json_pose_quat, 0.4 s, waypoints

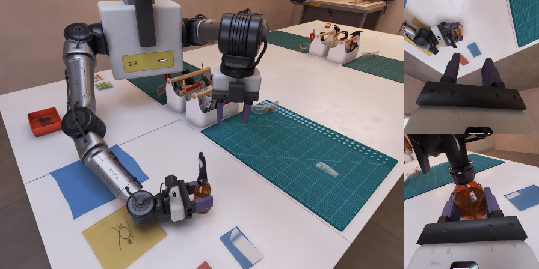R 678 16 60, 9 100 0, 100 -9 0, 47. L 676 79 304, 0 0 -100, 44 90 0, 46. Base. Camera 1089 -164 593, -75 30 -59, 37 93 2
{"right": {"position": [0.678, 0.016, 0.060], "rotation": [0.478, -0.521, -0.478, -0.521], "gripper": 0.047}, "left": {"position": [0.676, 0.079, 0.304], "rotation": [0.000, -0.228, -0.974, 0.000], "gripper": 0.046}, "base": [0.000, 0.000, 0.000]}

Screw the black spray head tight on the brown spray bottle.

{"right": {"position": [0.678, 0.016, 0.059], "gripper": 0.074}, "left": {"position": [0.676, 0.078, 0.304]}}
